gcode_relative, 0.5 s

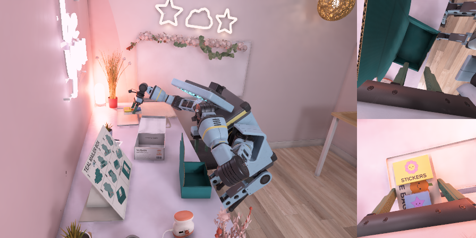R 583 -657 92, 41 1 -91, 1 -100 0, 104. L 312 253 229, -1 0 -100, -100 -1 1, 40. Base. Camera 700 1215 839, -24 -88 -40, -97 24 5

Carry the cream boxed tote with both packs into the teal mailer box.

T1 G91 G1 X-0.5 Y0.7 Z2.0 A0.0 B0.0 C0.0 S97.9
T2 G91 G1 X-0.8 Y0.4 Z0.9
